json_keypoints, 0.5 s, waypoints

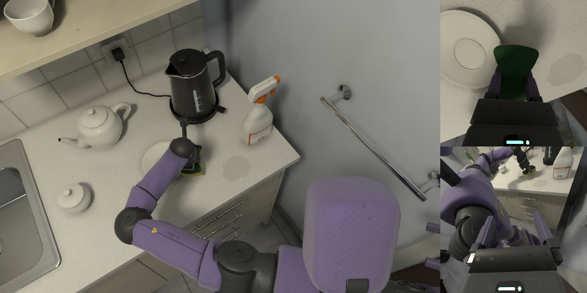R 161 -190 309, 15 94 -29, 94 -22 -24, 68. L 359 369 60, 33 7 -94, 20 -98 0, 37. Camera -55 146 925, 48 15 -87, 23 -97 -4
{"right": {"points": [142.6, -302.9, 343.9, 119.0, -179.7, 319.4, 202.1, -199.5, 298.2]}, "left": {"points": [319.4, 361.1, 172.5, 364.9, 341.4, 59.6, 353.3, 397.1, 59.5]}}

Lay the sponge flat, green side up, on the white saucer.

{"right": {"points": [142.6, -303.2, 343.7, 119.0, -180.0, 319.3, 202.1, -199.7, 298.1]}, "left": {"points": [315.7, 405.3, 171.6, 361.3, 388.6, 58.9, 350.6, 439.5, 59.0]}}
